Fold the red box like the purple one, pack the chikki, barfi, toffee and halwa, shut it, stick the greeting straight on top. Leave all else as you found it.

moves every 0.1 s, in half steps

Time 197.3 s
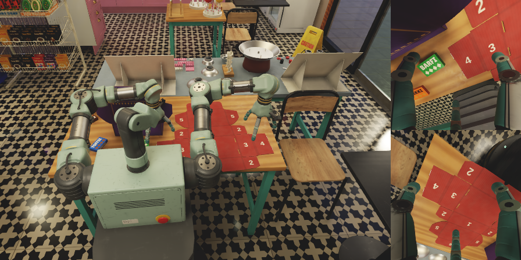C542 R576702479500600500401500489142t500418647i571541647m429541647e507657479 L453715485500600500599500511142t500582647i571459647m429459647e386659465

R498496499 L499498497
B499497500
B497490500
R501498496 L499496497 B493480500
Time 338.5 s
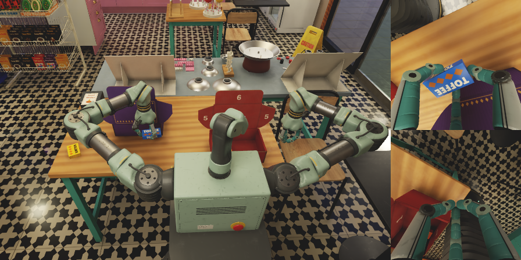C542 R609712469500600500505500400004t500490647i509505646m492505647e656656417 L448713478500600500401500483053t500533646i531483646m469483646e393659430

L642494490500556500500
L641494492501558498500
L641494492501558498500
L640496493499558497500
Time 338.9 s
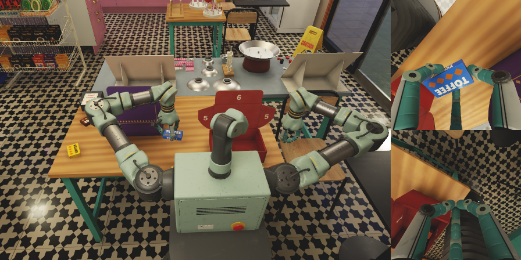C542 R609712469500600500505500400004t500490647i509505646m492505647e656656417 L474712477499600500402500520053t500533646i531483646m469483646e408656445

L640496496500556500500
L641496499500558500500
L641496502501558498500i489505497m511505497
L640496503499558497500
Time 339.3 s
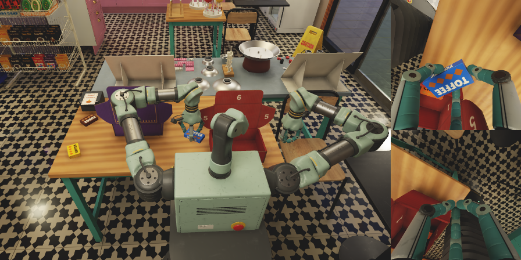C542 R609712470500600500505500400004t500490647i509505646m492505647e656656417 L500712478499600500416500554053t500533646i531482646m469483646e430653458

L639496505499556497500
L638498507501556498500
L638498507501558498500
L639498505501558498500
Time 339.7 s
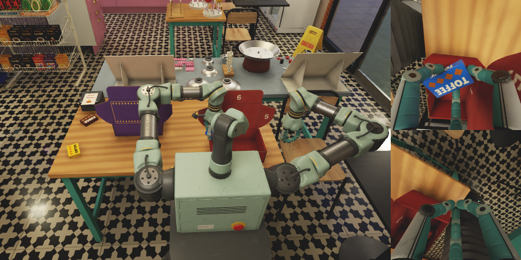C542 R609712469500600500505500400004t500490647i509505646m492505647e656656417 L526712479500600499441500580053t500533646i530482646m469483646e454652464

L639496505501558498500
L639496505501556498500
L638496507501556498500
L634498506501556498500
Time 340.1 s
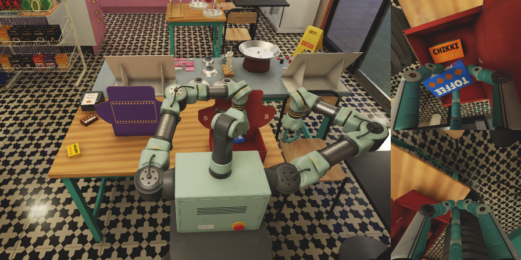C542 R609712469500600500505500400004t500490647i509505646m492505647e656656417 L552712481500600499473501596053t500533646i530482646m469483646e480651463

L613498504501548498500
L585496502501536498500
L548496501503520499500
hold
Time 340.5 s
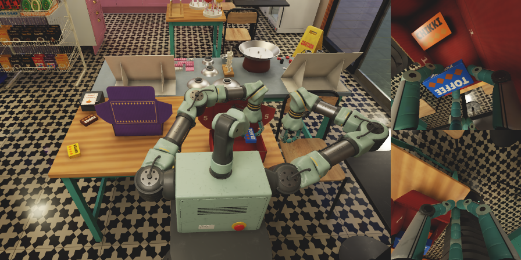C542 R609712469500600500505500400004t500490647i509505646m492505647e656656417 L567712482499600500493500600053t500533646i530482646m469483646e500651457

L501496498501502498500
hold
hold
hold
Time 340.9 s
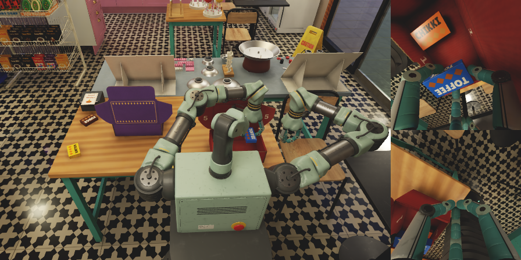C542 R609712469500600500505500400004t500490647i509505646m492505647e656656417 L567712482500600500494500600053t500533646i530482646m469483646e500651457

hold
L495496497i489504497m512504497
R497496498 L493496496
hold
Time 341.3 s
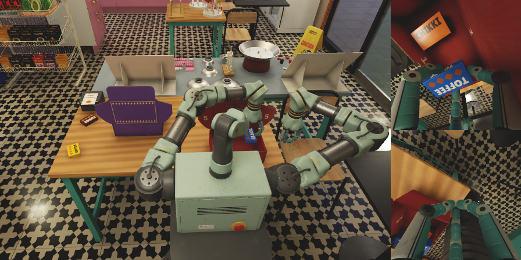C542 R609712469500600500505500400004t500490647i509505646m492505647e656656417 L566712482500600500494500600053t500533646i530482646m470482646e500651457

hold
R498496496
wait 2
L498522496
L498548496
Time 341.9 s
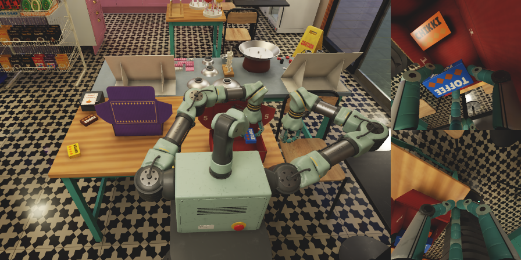C542 R609712469500600500505500400004t500490647i509505646m492505647e656656417 L566714481500600500494500600053t500533646i530482646m470482646e500652458

L498578496
L499594497
L499606497
L499604497
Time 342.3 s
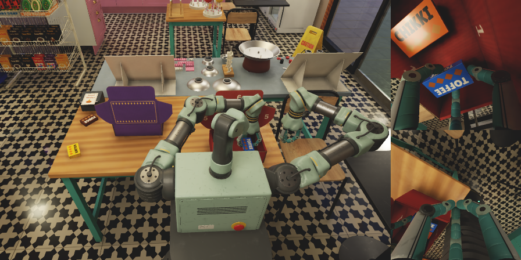C542 R609712469500600500505500400004t500490647i509505646m492505647e656656417 L567732482500600500494500600053t500533646i530482646m470482646e500662460

L498578496
L497548498
L497520498
hold
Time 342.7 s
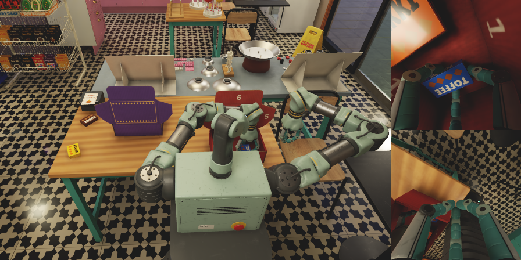C542 R609712469500600500505500400004t500490647i509505646m492505647e656656417 L567741481500600500494500600053t500533646i530482646m470482646e500670460

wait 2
Lt500497499i494502499m506503499
Lt500501500i499500500m501500500
Lt500502500i501499500m499499500
Lt500503500i502499500m498499500
Lt500503500i503498500m497498500
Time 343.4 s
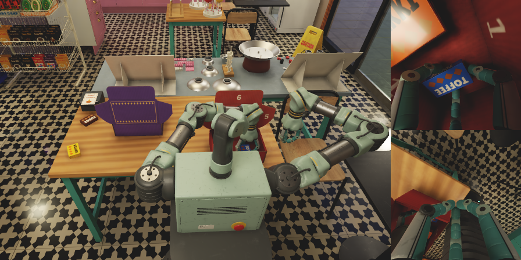C542 R609712469500600500505500400004t500490647i509505646m492505647e656656417 L567741481500600500494500600059t500536646i533481646m467481647e500670460

Lt500508500i507496500m493496500
Lt500508500i506497500m494497500
Li504498500
hold
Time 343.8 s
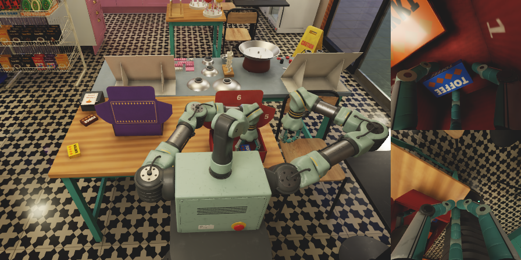C542 R609712469500600500505500400004t500490647i509505646m492505647e656656417 L567741481500600500494500600073t500544646i538478646m461478647e500670460

hold
L498488496
L498474496
L497442498
L498402499
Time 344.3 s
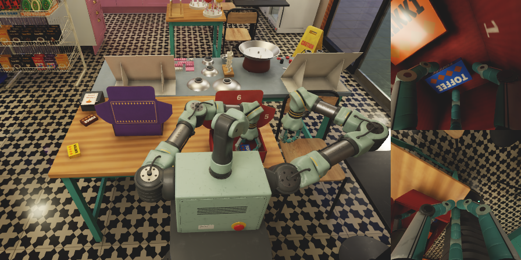C542 R609712469500600500505500400004t500490647i509505646m492505647e656656417 L567737481500600500494500600073t500544646i538478646m461478647e500667460

L489374498
L472364491
L441390484e441432508
L404428478e402454520
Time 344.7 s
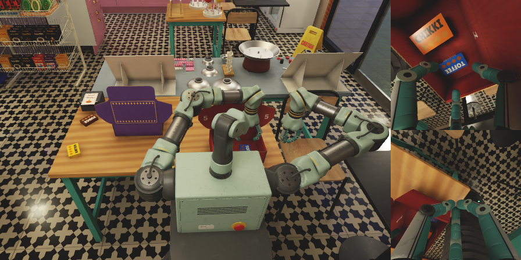C542 R609712469500600500505500400004t500490647i509505646m492505647e656656417 L564717481500600500494500600073t500544646i538478646m461478647e494652460

L373468474e373478527
L359490470e359492523
L357496468
L358500467
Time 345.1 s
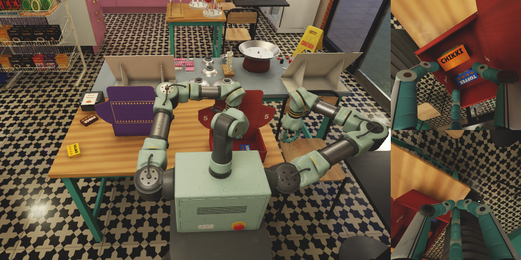C542 R609712469500600500505500400004t500490647i509505646m492505647e656656417 L542711476501600500494500600073t500544646i539478646m461478647e469649464

L360500468
L360500468
L359500470
L357500468
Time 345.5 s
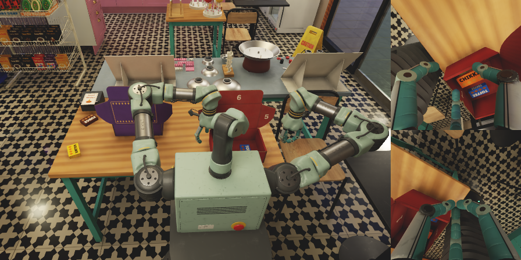C542 R609712469500600500505500400004t500490647i509505646m492505647e656656417 L513711470501600500494500600073t500544646i539478646m461478647e443649461

L357500468
L357500468
L360500468
L360500468
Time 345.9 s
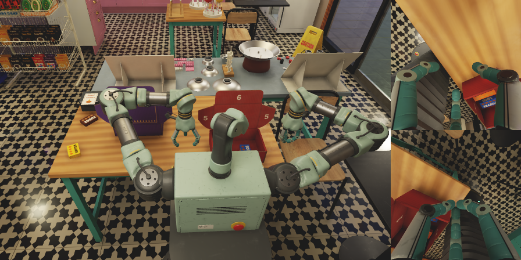C542 R609712469500600500505500400004t500490647i509505646m492505647e656656417 L487711465501600500494500600073t500544646i539478646m461478647e418649450

L359500470
L359500470
L372500471
L398498476
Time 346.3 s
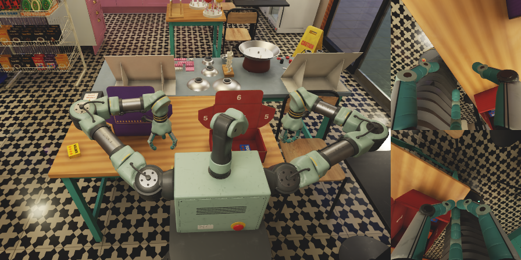C542 R609712469500600500505500400004t500490647i509505646m492505647e656656417 L462712459501600500493500600073t500544646i539478646m461478647e397651433

L432498483
L467498492
hold
hold
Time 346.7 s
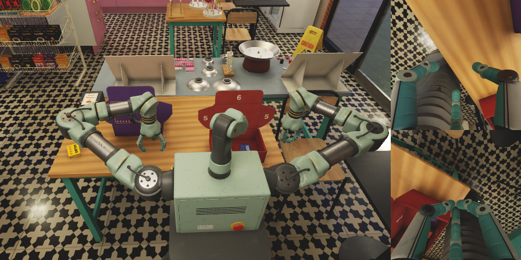C542 R609712469500600500505500400004t500490647i509505646m492505647e656656417 L453712457501600500494500600073t500544646i539478646m461478647e391653425

hold
hold
hold
B501500500
B508501500
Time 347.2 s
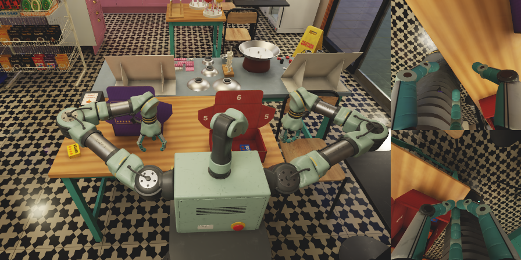C542 R609712469500600500505500400004t500490647i509505646m492505647e656656417 L454712457500600500494500600073t500544646i539478646m461478647e391653425

L498498499 B518502499
B525503499
B523503499
hold
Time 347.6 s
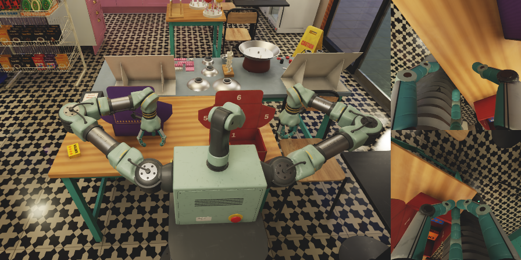C542 R608713479500600499505499400004t500490647i509505646m492505647e654656425 L452712467500600499494501600073t500544646i539478646m461478647e390653434

hold
hold
hold
hold
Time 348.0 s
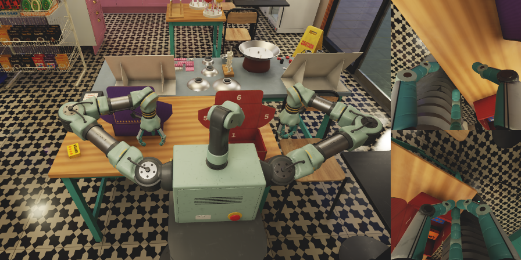C542 R608711476500600501505501400004t500490647i509505646m492505647e655656425 L452711465500600501494499600073t500544646i539478646m461478647e389652434

hold
hold
hold
hold
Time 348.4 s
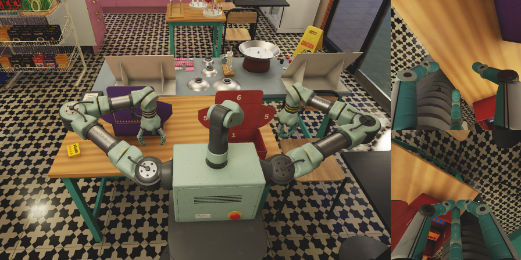C542 R608712478500600500505500400004t500490647i509505646m492505647e654656425 L452712467500600500494500600073t500544646i539478646m461478647e390653434

hold
hold
hold
L471500500500496500500t500503500i502499500m498499500
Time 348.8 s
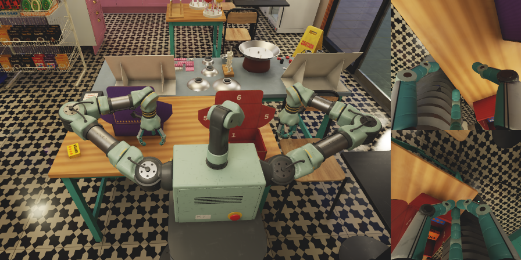C542 R608712478500600500505500400004t500490647i509505646m492505647e654656425 L452712466500600500494500600073t500544646i539478646m461478647e389653434

L439500497500492500500
L401500496500488500500m499499500
L380500496502486501500
L369500498502484501500
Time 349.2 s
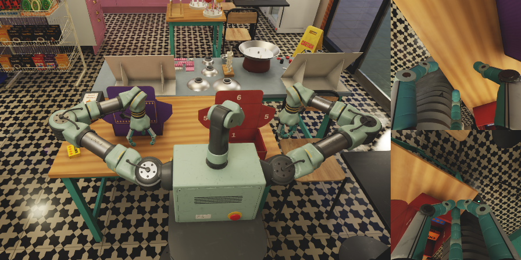C542 R608712478500600500505500400004t500490647i509505646m492505647e655656425 L438712466500600500488500599077t500547646i540477646m460477647e382656423

L365500500502482501500
L366500498501482503500
L366502498501482503500
L367502497501484503500
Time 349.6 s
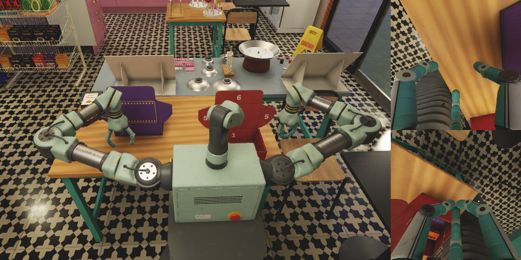C542 R608712478500600500505500400004t500490647i509505646m492505647e654656425 L413713466500600501477499597077t500547646i540477646m460477647e376661407

L366500498502484501500
L366500498501484503500
L367500500501482503500
L369500498501482503500
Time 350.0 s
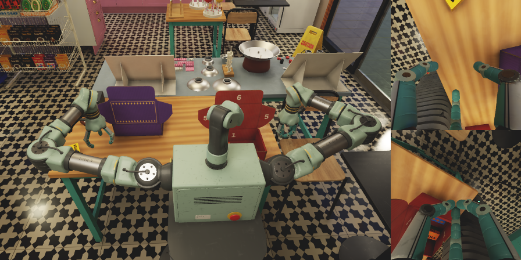C542 R607712478500600500505500400004t500490647i509505646m492505647e654656425 L388713466500600501466499594077t500547646i540477646m460477647e373665398

L369500498501482503500
L369500498501484503500
L367500500501484503500e503492509
L367500500501484503500e505484521
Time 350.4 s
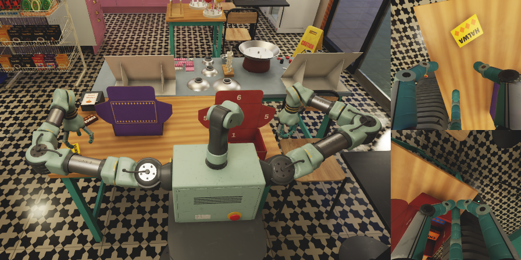C542 R607712478500600500505500400004t500490647i509505646m492505647e654656425 L364714466499600501456499590077t500547646i540477646m460477647e373666397

L367500500501482503500
L369504501501482503500
L376510501501484503500
L406524499502488504500
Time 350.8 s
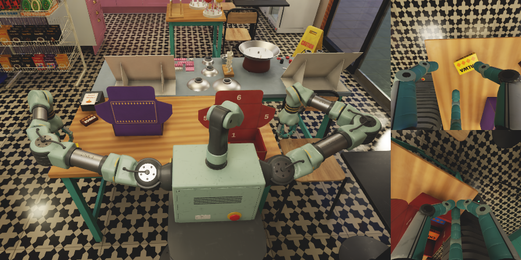C542 R607712478500600500505500400004t500490647i509505646m492505647e654656425 L340715466499600501447499585077t500547646i540477646m460477647e375663405

L442534500
L476528500
hold
hold
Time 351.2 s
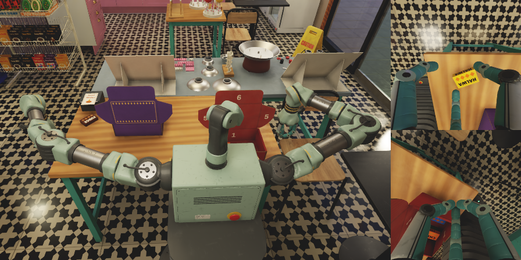C542 R607712478500600500505500400004t500490647i509505646m492505647e654656425 L332721466498600501444498583077t500547646i540477646m460477647e376664409

hold
hold
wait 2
L504496498
R504498498 L506496499
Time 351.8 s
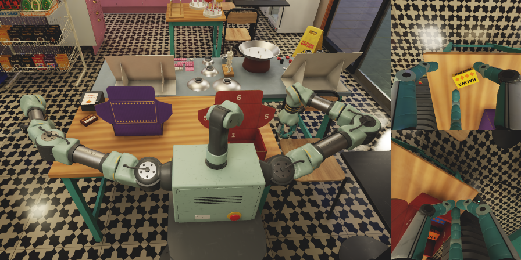C542 R607712478500600500505500400004t500490647i509505646m492505647e654656425 L332721466497600501445497583077t500547646i540477646m460477647e376664409

hold
hold
hold
L518496512499504497500
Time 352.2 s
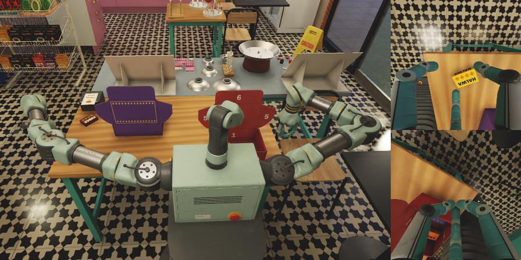C542 R608712478500600500505500400004t500490647i509505646m492505647e655656425 L332721466497600501444497583077t500547646i540477646m460477647e376664409

L536496529499508497500
L557496548499512497500
L566498557498516499500
L561496553498514499500
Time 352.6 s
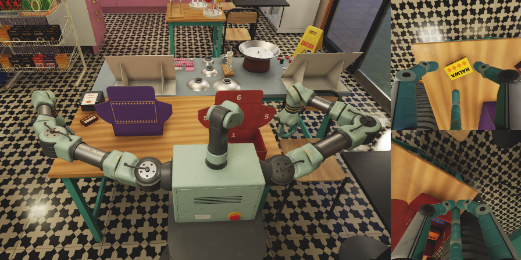C542 R608712478500600500505500400004t500490647i509505646m492505647e655656425 L342721475499600501451499587077t500547646i540477646m460477647e377663413

L547496541498512499500
L529496522
hold
hold
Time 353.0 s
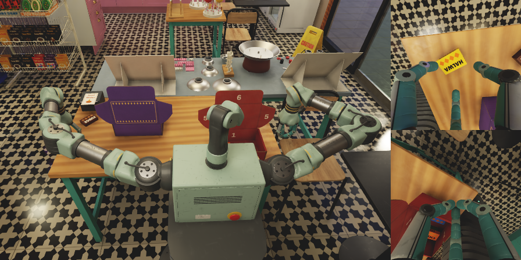C542 R608712478500600500505500400004t500490647i509505646m492505647e655656425 L347721480500600500455500589077t500547646i540477646m460477647e378663416

hold
hold
L499514497
L499532494
L498554492
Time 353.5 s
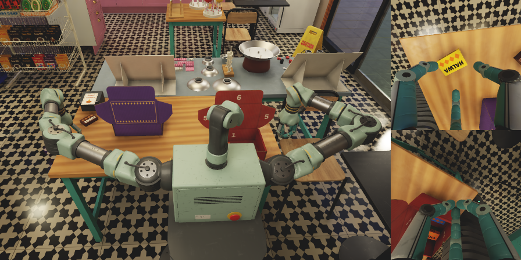C542 R608712478500600500505500400004t500490647i509505646m492505647e655656425 L346723479500600500455500589077t500547646i540477646m460477647e378664416

L500566493
L502574494
L501572496
L501556496
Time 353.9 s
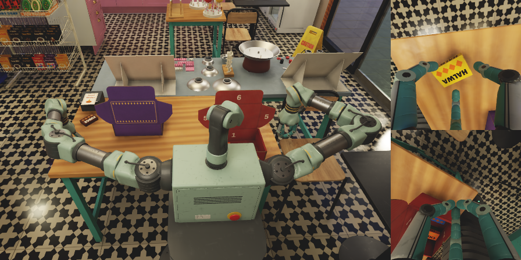C542 R608712478500600500505500400004t500490647i509505646m492505647e655656425 L346737479500600500455500589077t500547646i540477646m460477647e377669416

L501538498
hold
L501504498
hold
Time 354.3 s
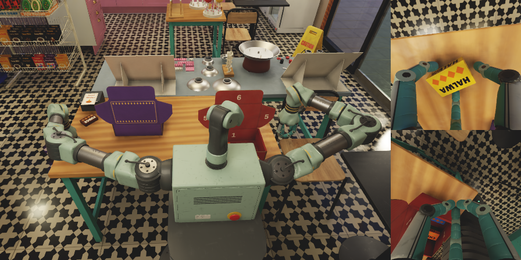C542 R608712478500600500505500400004t500490647i509505646m492505647e655656425 L346742479500600500455500589077t500547646i540477646m460477647e378672416

hold
Lt500495500i496503500m504502500
hold
Li496502500m504502500
Lt500496500i496502500m504503500
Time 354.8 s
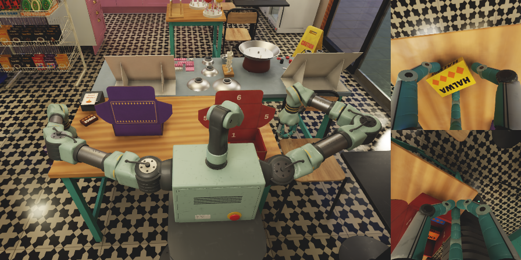C542 R608712478500600500505500400004t500490647i509505646m492505647e655656425 L346742478500600500455500589068t500542646i536479646m464479647e378672416

Lt500496500i496502500m504503500
Lt500496500i496502500m504503500
Lt500496500i500500501m501500500
Lt500496501i500499500m500499500
Lt500499500i497501499m503501499
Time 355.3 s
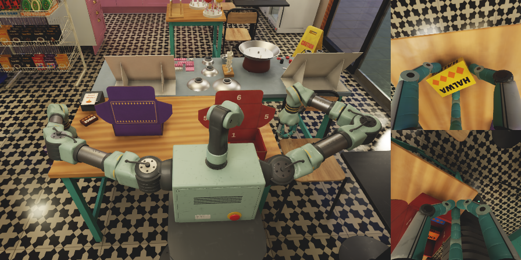C542 R608712478500600500505500400004t500490647i509505646m492505647e655656425 L346742478500600500455500589062t500537647i535480647m466480647e378672416

Lt500497499i492505498m508505498
Lt500494498i488508497m512507497
Lt500493498i487507497m513507497
L502486497m512505497
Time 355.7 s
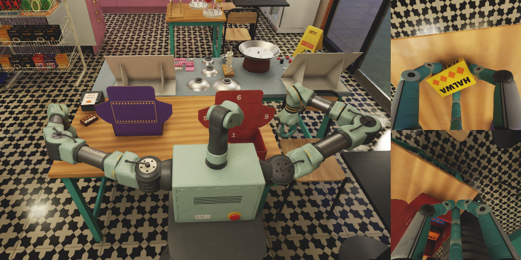C542 R608712478500600500505500400004t500490647i509505646m492505647e655656425 L346742478500600500455500589059t500536646i533482646m467482646e378672416

L502466497i488505497
L501432498
L503394499
L520374499
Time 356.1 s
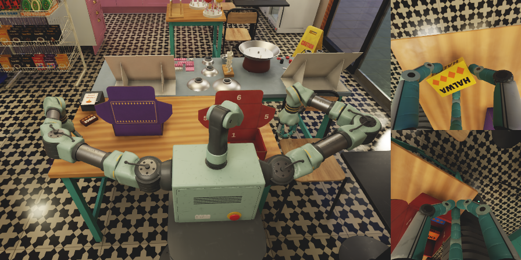C542 R608712478500600500505500400004t500490647i509505646m492505647e655656425 L346729479500600500455500589059t500536646i533482646m467482646e377668415

L552376499e500448486
L588406499e497460476
L616444499498498499500
L635476500
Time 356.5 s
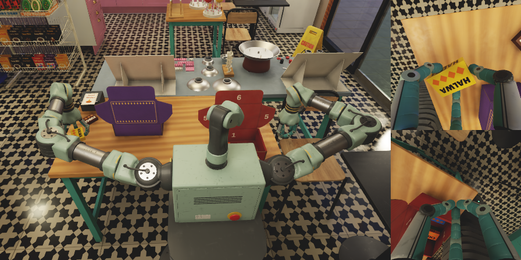C542 R608712478500600500505500400004t500490647i509505646m492505647e655656425 L362714479499600500454500589059t500536646i533482646m467482646e376661410

L643490500
L644492501
L645492499
L647492501i487504497
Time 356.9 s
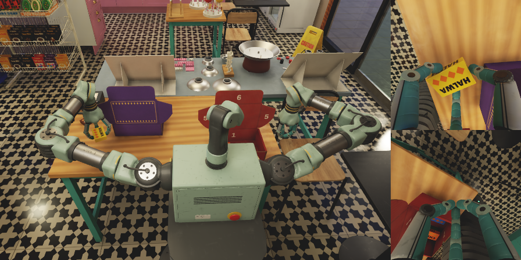C542 R608712478500600500505500400004t500490647i509505646m492505647e655656425 L385713479499600500454500589059t500536646i533482646m467482646e376661410

L647492501
L633492500
L605494499
L569494498
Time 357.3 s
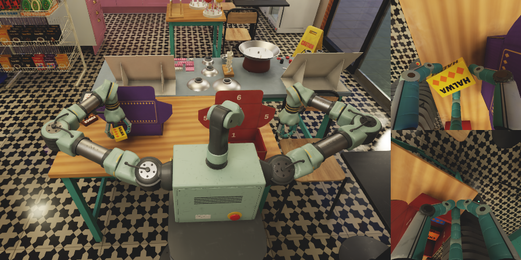C542 R608712478500600500505500400004t500490647i509505646m492505647e655656425 L411712480499600500454500589058t500536646i533481646m467482646e379659417

L536496498e507490514
hold
hold
hold
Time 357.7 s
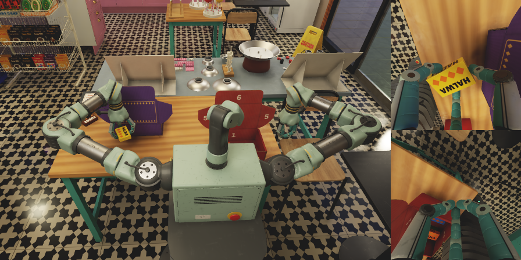C542 R608712478500600500505500400004t500490647i509505646m492505647e655656425 L414712480500600500454500589058t500536646i533481646m467482646e380658418

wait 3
L498498499
hold
L498498499
hold
